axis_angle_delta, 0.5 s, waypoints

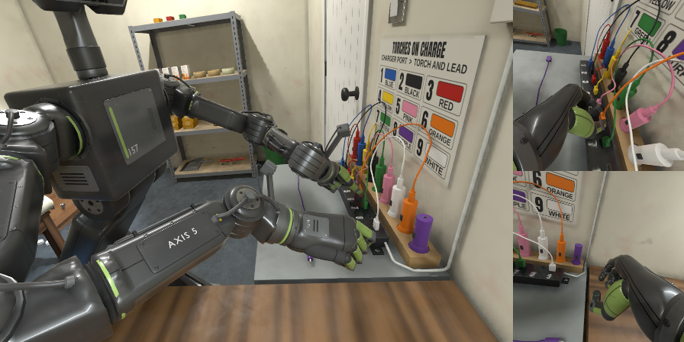R 567 -135 889, 35 38 -86, 94 -15 32, 10, tips 18 29 106, 18 65 108, 7 44 74, -10 40 66, -21 39 59. L 613 128 862, 72 7 -69, 25 -96 15, 4, tips 13 -33 124, 16 -60 126, 7 -45 64, -10 -43 56, -22 -42 51. Base. Camera 523 -511 1241, -25 86 -44, 97 23 -11

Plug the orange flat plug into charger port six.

right position: 0.0 0.0 0.0; gripper: 1.0; thumb: 0.0 0.0 0.0; index: 0.0 0.0 0.0; middle: 0.0 0.0 0.0; ring: 0.0 0.0 0.0; little: 0.0 0.0 0.0
left position: 0.0 0.2 -0.5; rotation: 0.96 0.23 0.13 3.5; gripper: 0.0; thumb: 0.2 -1.0 -0.3; index: 0.1 1.0 -0.3; middle: 0.0 0.0 0.0; ring: 0.0 0.0 0.0; little: 0.0 0.0 0.0
base: 0.0 0.0 0.0
